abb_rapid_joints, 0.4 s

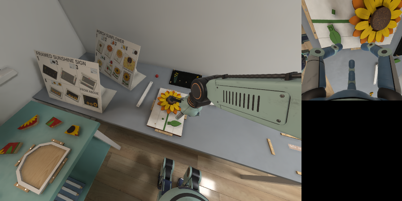R joints -24 -4 126 -11 37 62, 348 147 97, 18 5 -98, 85 -51 13, 54, tips 0 -35 147, 30 17 146, -30 18 146. Torso joints 117. Base. Camera 58 233 574, 53 18 -83, 32 -95 0
MoveAbsJ [-24.5,-4.5,125.9,-10.7,37.0,61.9], vmax, fine, tool0;
g_MoveTo 53.5;
Set_thumb [0.0,-34.7,146.6];
Set_index [30.2,17.2,146.3];
Set_middle [-30.1,17.5,146.2];
Set_torso [117.2];
Set_base [0.0,0.0,0.0];

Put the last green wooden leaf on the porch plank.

MoveAbsJ [-13.8,-2.4,124.4,-9.5,21.3,18.8], vmax, fine, tool0;
g_MoveTo 53.7;
Set_thumb [0.0,-34.3,146.5];
Set_index [30.6,17.4,146.5];
Set_middle [-30.3,17.6,146.2];
Set_base [0.0,0.1,0.0];
